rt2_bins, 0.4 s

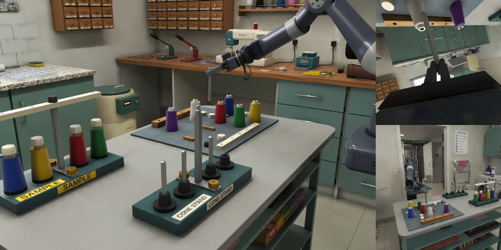R 775 -46 1029, 77 47 -43, -53 85 0, 11. Base. Camera -32 1207 1274, 56 -77 -31, -81 -59 -1

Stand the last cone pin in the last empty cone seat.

0 59 177 135 129 129 191 255 128 128 128
